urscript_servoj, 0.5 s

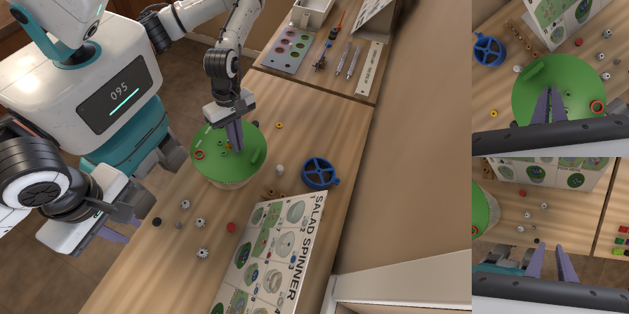R joints 113 56 -80 120 -63 108 -114, 341 -231 263, 0 0 -100, 5 -100 0, 25. L joints 116 41 -104 124 97 -74 55, 401 114 160, 21 -11 -97, -45 -89 0, 7. Torso joints 358. Base. Camera 594 -219 745, -26 44 -86, 87 49 -1
servoj([1.9732, 0.9791, -1.3949, 2.0863, -1.1031, 1.8885, -1.9917]) # right
rq_move(205) # right
servoj([2.0218, 0.7200, -1.8146, 2.1722, 1.6851, -1.2951, 0.9611]) # left
rq_move(242) # left
set_torso([0.358])
set_base([0.000, 0.000, 0.0000])

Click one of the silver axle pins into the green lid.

servoj([1.9729, 0.9793, -1.3951, 2.0872, -1.1034, 1.8880, -1.9915]) # right
servoj([2.0139, 0.7218, -1.8174, 2.1741, 1.6765, -1.2901, 0.9536]) # left
rq_move(218) # left
